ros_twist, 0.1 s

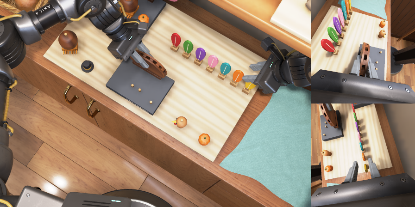R 631 -163 146, 10 49 -87, 98 -21 0, 30. L 574 127 110, -13 -63 -77, -98 20 0, 16. Camera 137 -52 1278, 27 9 -96, 35 -93 1

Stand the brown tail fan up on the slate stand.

right_twist: {linear: {x: 0.000, y: 0.000, z: 0.000}, angular: {x: 0.00, y: 0.00, z: 0.00}}
right_gripper: {position: 0.030}
left_twist: {linear: {x: 0.000, y: 0.002, z: -0.025}, angular: {x: 0.00, y: 0.00, z: 0.00}}
left_gripper: {position: 0.000}
